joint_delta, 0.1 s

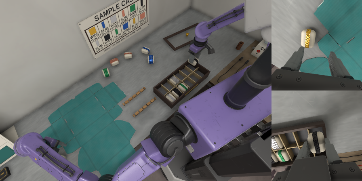R joints 162 10 11 124 -8 -48 25, 412 -207 110, 0 0 -100, 19 -98 0, 43. L joints 147 113 57 82 -60 -137 -111, 306 698 87, 0 -2 -100, 71 -70 1, 66. Torso joints 655. Base. Camera -12 357 846, 48 -17 -86, -48 -87 -10

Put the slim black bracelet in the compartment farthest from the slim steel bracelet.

R501501500500501498500487 L503477475416443579413500 B500500500
